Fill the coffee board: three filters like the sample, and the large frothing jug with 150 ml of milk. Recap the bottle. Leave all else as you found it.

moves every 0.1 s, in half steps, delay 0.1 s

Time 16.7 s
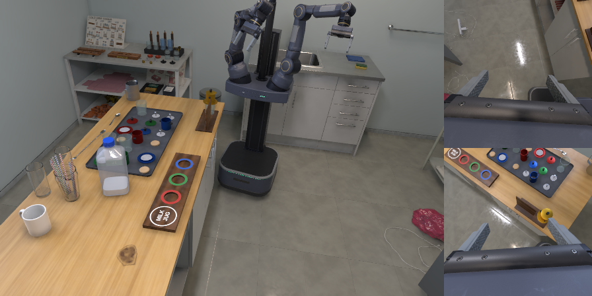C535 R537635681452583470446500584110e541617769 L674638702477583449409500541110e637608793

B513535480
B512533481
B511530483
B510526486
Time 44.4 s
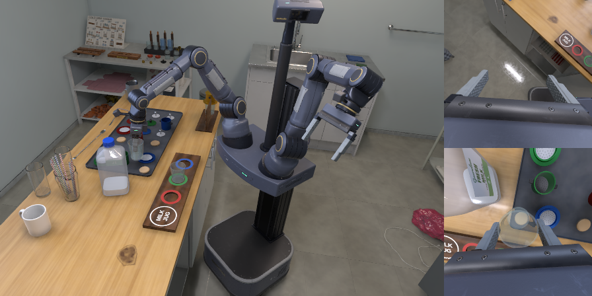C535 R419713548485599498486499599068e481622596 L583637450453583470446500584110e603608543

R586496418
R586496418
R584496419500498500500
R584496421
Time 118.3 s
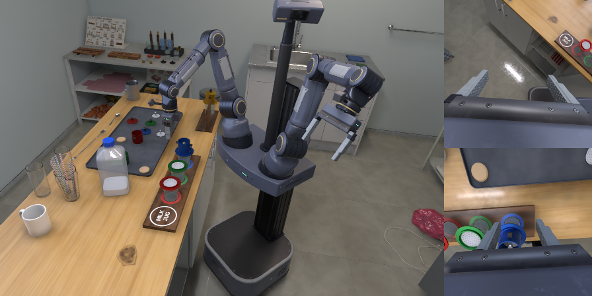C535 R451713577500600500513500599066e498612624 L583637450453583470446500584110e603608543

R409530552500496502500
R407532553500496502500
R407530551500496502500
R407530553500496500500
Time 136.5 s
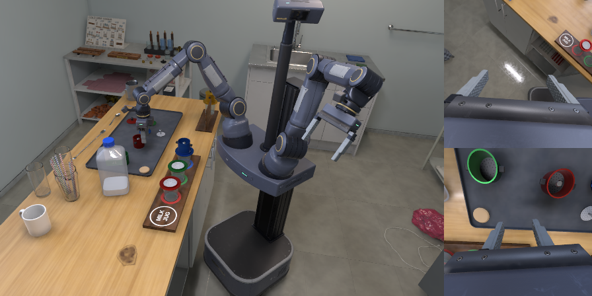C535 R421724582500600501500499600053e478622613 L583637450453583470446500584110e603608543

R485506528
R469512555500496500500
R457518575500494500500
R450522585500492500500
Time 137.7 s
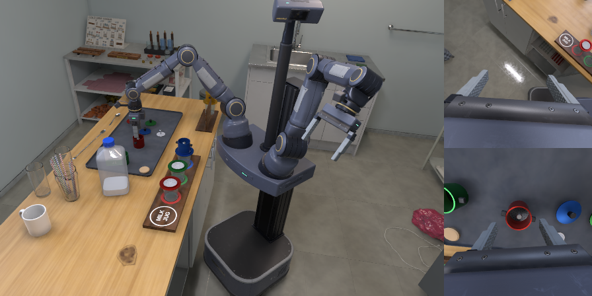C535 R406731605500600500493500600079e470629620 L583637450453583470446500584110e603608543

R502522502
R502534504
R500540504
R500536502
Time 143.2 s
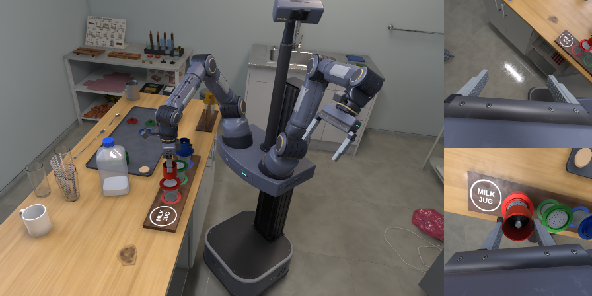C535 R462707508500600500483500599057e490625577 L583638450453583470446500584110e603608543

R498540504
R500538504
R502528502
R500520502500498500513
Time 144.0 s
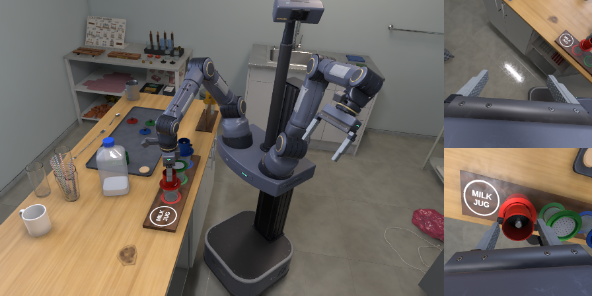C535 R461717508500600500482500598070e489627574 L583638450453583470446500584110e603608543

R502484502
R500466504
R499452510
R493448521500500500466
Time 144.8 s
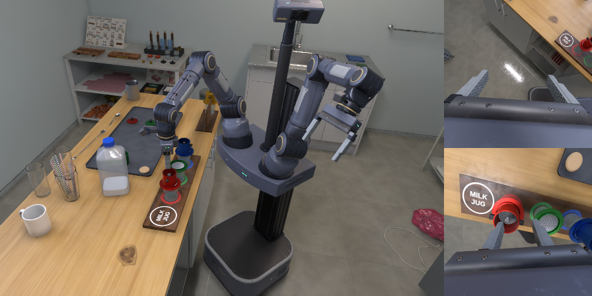C535 R458708516500600500482500598046e489622583 L583638449453583470446500584110e603608543

R459522606
R459524606500498500500
R457524608
R459522604
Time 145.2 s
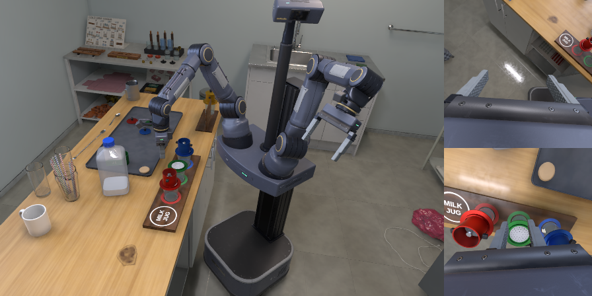C535 R449713537500600500482500598036e486619597 L583637450453583470447500584110e603608543

R457522608
R461522604
R459524608500498500500
R459524606
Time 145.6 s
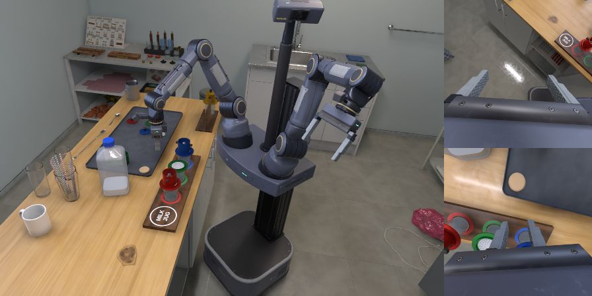C535 R440718559500600500482500598036e485618608 L583637450453583470447500584110e603608543

R459522606
R459522604
R459522606
R459522604
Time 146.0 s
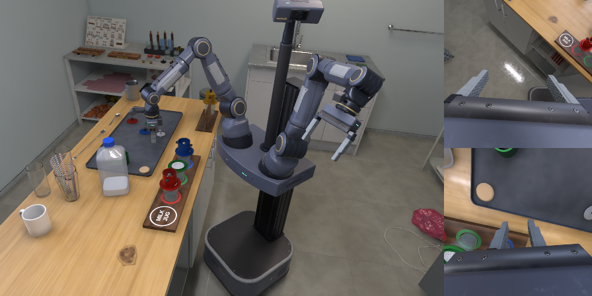C535 R431723580500600500481500598036e484618616 L583637450453583470447500584110e603608543

R459522606
R459524606500498502500
R459524606
R460522602502498500500
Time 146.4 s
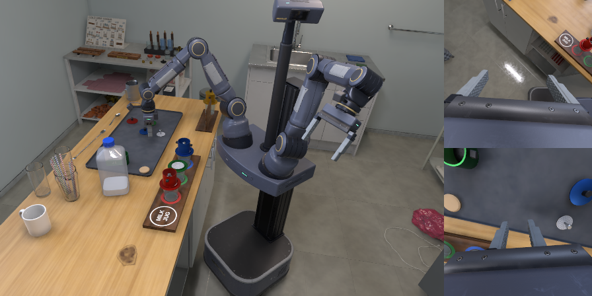C535 R423728602500600499480501598036e481621622 L583637450453583470446500584110e603608543

R459522604
R460522602
R462522602
R465520594
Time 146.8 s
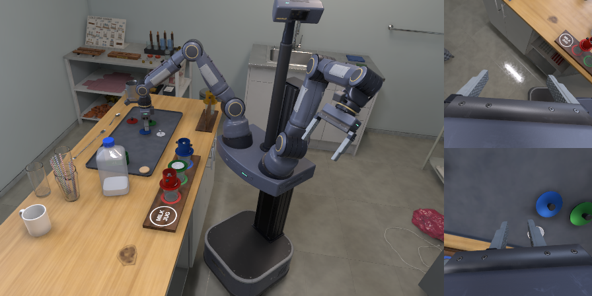C535 R414733623500600500479500598036e475626628 L583637450453583470447500584110e603608543

R473516575
R482510548500498502500
R491504523
hold
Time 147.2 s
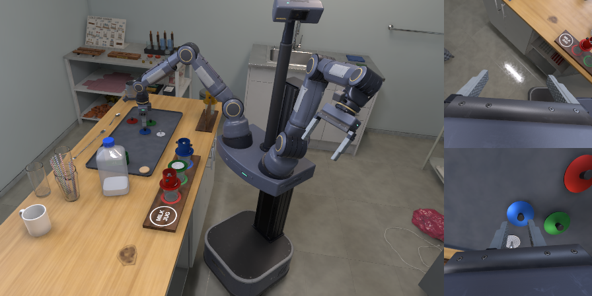C535 R408737639500600500479500598036e470631632 L583637450453583470446500584110e603608543

hold
hold
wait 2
R504498498
hold
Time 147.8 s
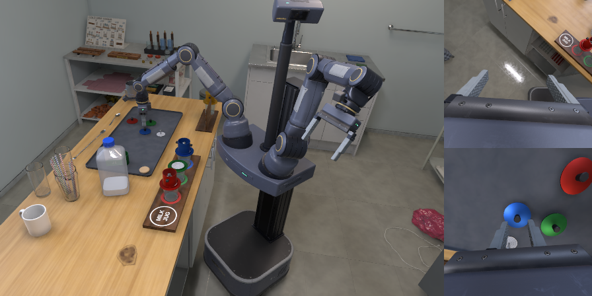C535 R407737640500600500478500598036e470632633 L583637450453583470446501584110e603608543

hold
hold
R502510500
R502522498
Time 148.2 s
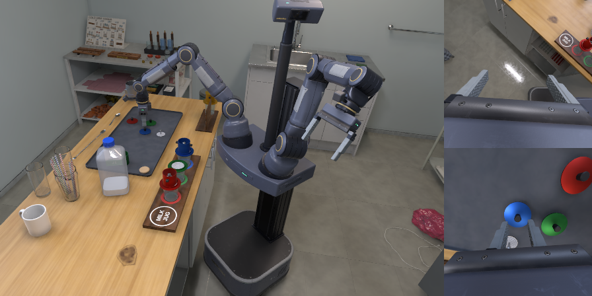C535 R408737640500600500478500598036e470631633 L583637450453583470446501584110e603608543

R504534498
R504538500
R502532500
R502524500
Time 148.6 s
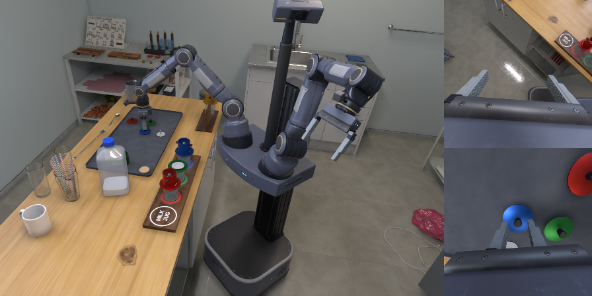C535 R408743639500600500478500598036e468634633 L583637450453583470446500584110e603608543

R500510500
R502502500
hold
R502498500500500500476
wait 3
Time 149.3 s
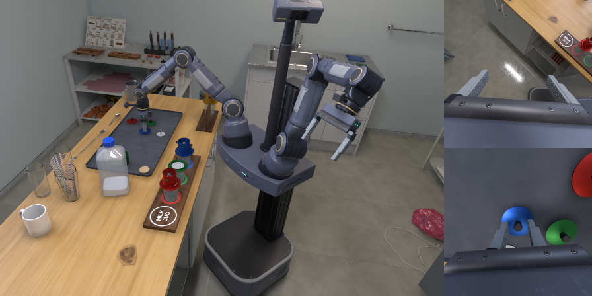C535 R408747639500600500479500598036e466636633 L583637450453583470446501584110e603608543

hold
hold
R502496500
R502484500
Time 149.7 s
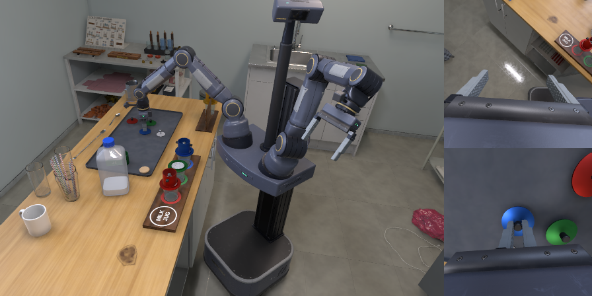C535 R408747639500600500479500598015e466636633 L583637450453583470446501584110e603608543

R504468497
R516460486
R530458469
R546456449
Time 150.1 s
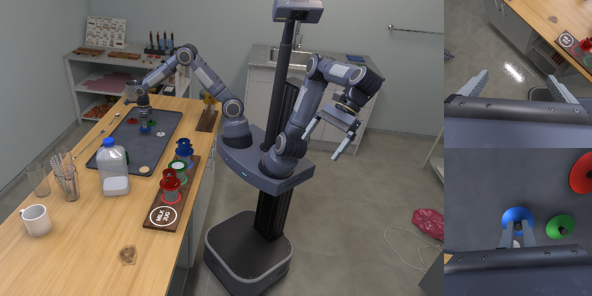C535 R410741638500600500479500598015e469633632 L583637450453583470446501584110e603608543

R560450433
R567448425500498500500
R570448424
R567450425
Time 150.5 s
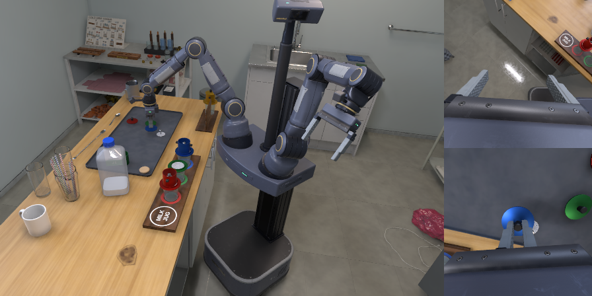C535 R421731624499600500478500597015e480623629 L583637450453583470446501584110e603608543

R568450423500498498500
R565450425
R568450423
R568450423498498500500
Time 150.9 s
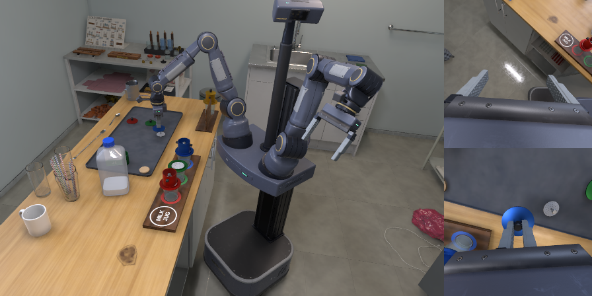C535 R435721608500600501477499597015e492615629 L583637450453583470446501584110e603608543

R570448422
R567450425
R568450423
R565450425500498498500
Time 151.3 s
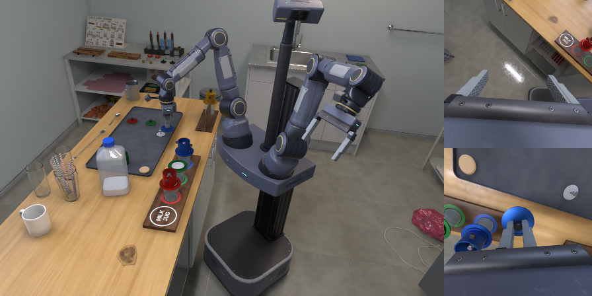C535 R449710592499600500476500597015e502612632 L583637450453583470446501584110e603608543

R566448423
R568450423
R565454427498498500500
R556462436
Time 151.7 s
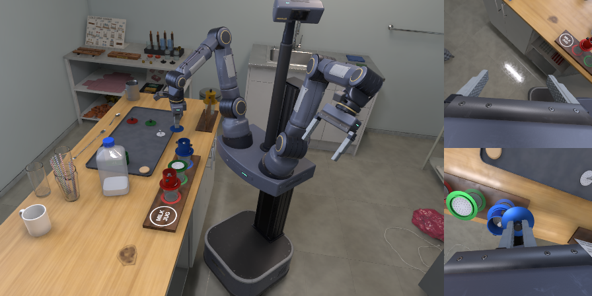C535 R463700576500600500475499597015e506611633 L583637450453583470446500584110e603608543

R544476449
R528500467
R514520486
R504518497
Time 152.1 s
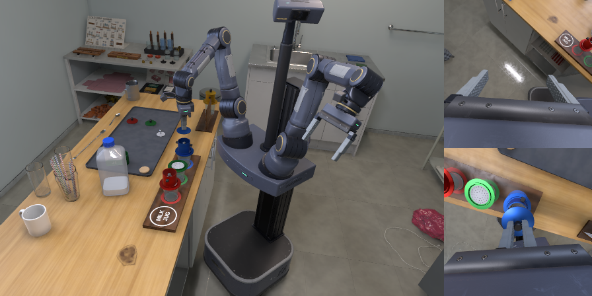C535 R470697567500600500474500597015e506611632 L583637450453583470446500584110e603608543

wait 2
R502500502
hold
R500504502
R500514502
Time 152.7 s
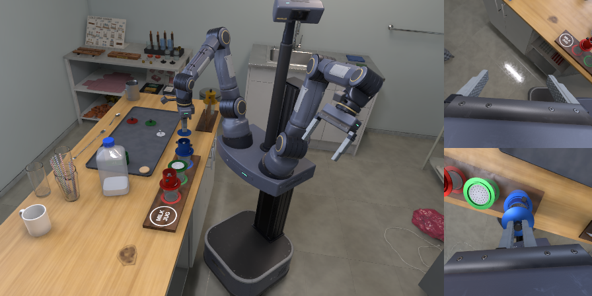C535 R471699567500600500474500597015e505611631 L583637450453583470446500584110e603608543

R500528502
R502540502
R500542502
R500532502
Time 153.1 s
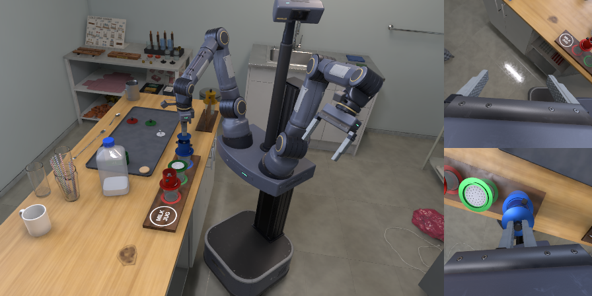C535 R471706567500600500474500597015e503611629 L583637450453583470446500584110e603608543

R500522502
R502516502
R502510500500500500514
hold
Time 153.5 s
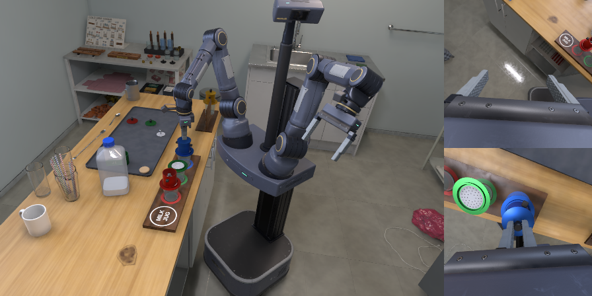C535 R471710567500600500474500597015e501611627 L583637450453583470446500584110e603608543

R500500502
hold
R500490502
R502474500
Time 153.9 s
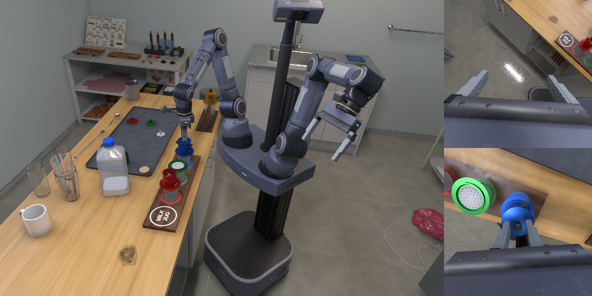C535 R470711567500600500474500597029e501611627 L583637450453583470446500584110e603608543

R500458504
R493450511
R477464527500500500508
R458492551
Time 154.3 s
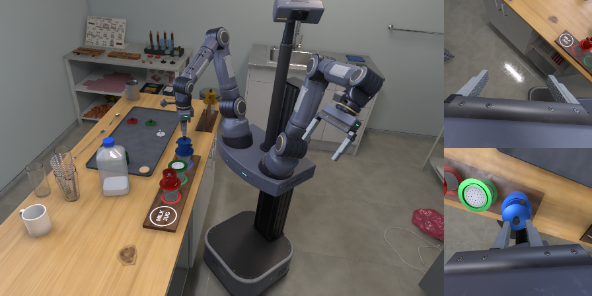C535 R470703568500600500474500597029e504611630 L583637450453583470446500584110e603608543

R441518570
R430528582
R428530584
R427532586500502500500
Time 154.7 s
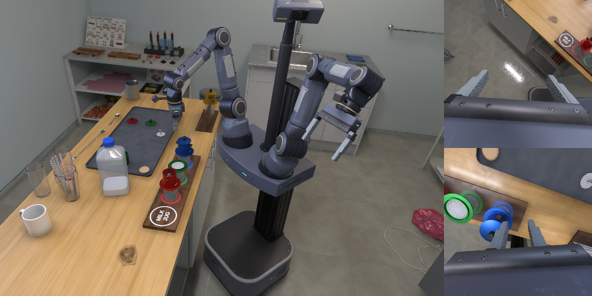C535 R457705582500600500474501597037e505611633 L583637450453583470446500584110e603608543

R425532588
R427530586
R425530588502502502500
R425530588
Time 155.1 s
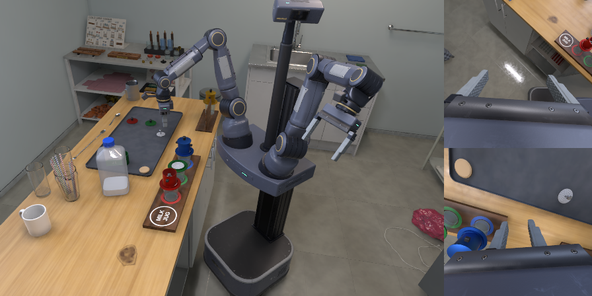C535 R441712600501600499475501597037e501612632 L583637450453583470446500584110e603608543

R425530586
R427532586
R430532584
R428530584500502502500
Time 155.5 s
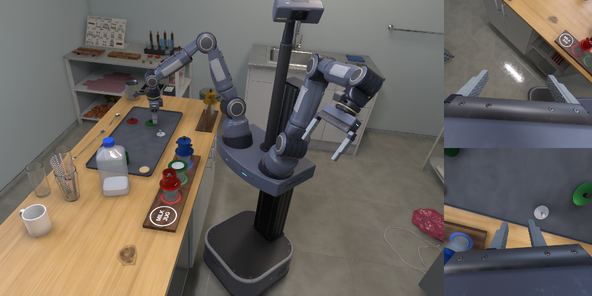C535 R426719618500600500476500597037e491616629 L583637450453583470447500584110e603608543

R427530586
R427530586
R427530586
R425530586502502500500e437560525
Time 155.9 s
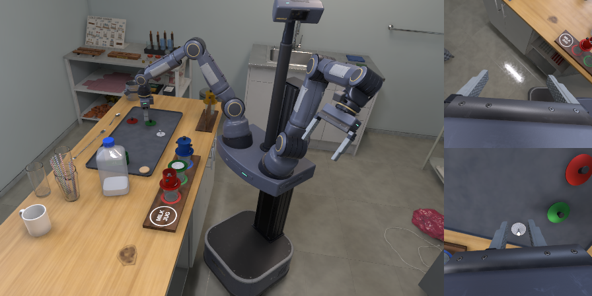C535 R411725636500600500477500597037e478624630 L583637450453583470447500584110e603608543

R428530584e438566529
R430530584e440574527
R430530584
R430528582500502502500
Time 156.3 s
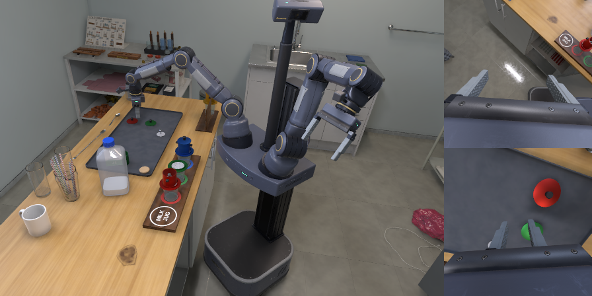C535 R397731651501600500478500598037e465637635 L583637450453583470447500585110e603607543

R439524569
R456516549
R474508529
R490500513
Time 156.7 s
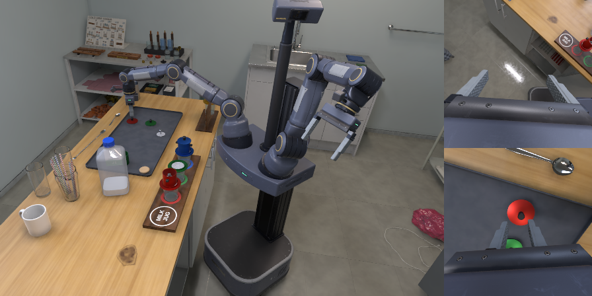C535 R384737666501600500479500598037e455656641 L583637450453583470447501584110e603608543

hold
hold
hold
hold
R502508500
